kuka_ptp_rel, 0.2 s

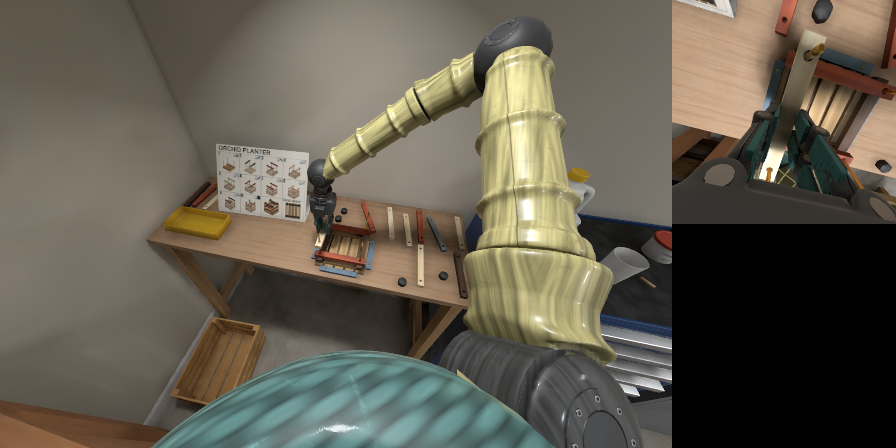R joints 123 40 30 110 106 48 -89, 689 -278 132, 0 0 -100, -64 -77 0, 21. Torso joints 793. Base. Head -27 46. Camera 122 -37 782, 62 -32 -72, -45 -89 0

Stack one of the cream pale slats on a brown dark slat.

PTP_REL {A1 -2.41, A2 -0.74, A3 -0.33, A4 -0.77, A5 -1.64, A6 -1.88, A7 1.08}
GRIP(0.0)
